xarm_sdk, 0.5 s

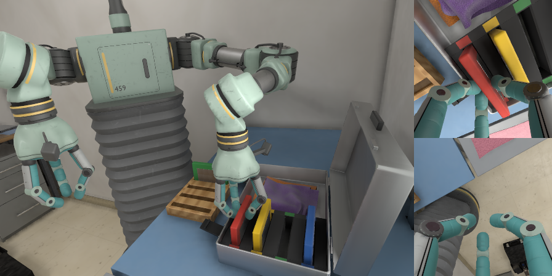R 493 -155 976, -1 0 -100, -16 -99 0, 22, tips 0 -19 146, 16 10 147, -17 9 147. L 557 165 876, 4 0 -100, 68 74 2, 12, tips 0 21 147, 7 -7 144, -8 -7 144. Base. Camera 943 16 1204, -91 23 -35, 29 95 -11
right.set_servo_cartesian([493.1, -155.3, 976.4, -180.0, 0.6, -9.2])
right.set_gripper_position(134)
right.move_thumb(0.0, -19.3, 146.4)
right.move_index(16.5, 9.8, 146.6)
right.move_middle(-16.5, 9.4, 146.6)
left.set_servo_cartesian([556.6, 165.0, 876.1, 178.8, 1.7, 137.4])
left.set_gripper_position(70)
left.move_thumb(0.0, 20.8, 146.6)
left.move_index(7.1, -7.4, 144.1)
left.move_middle(-7.6, -7.1, 143.9)
base.move(0.0, 0.0, 0.0)

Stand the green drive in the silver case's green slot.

right.set_servo_cartesian([492.9, -155.3, 976.5, -180.0, 0.6, -9.2])
right.move_thumb(0.0, -19.9, 146.5)
right.move_index(16.9, 10.0, 146.9)
right.move_middle(-17.1, 10.1, 146.7)
left.set_servo_cartesian([556.4, 164.9, 876.6, 178.8, 1.7, 137.4])
left.set_gripper_position(183)
left.move_thumb(0.0, 24.0, 147.0)
left.move_index(19.0, -11.6, 146.1)
left.move_middle(-19.9, -12.0, 146.4)
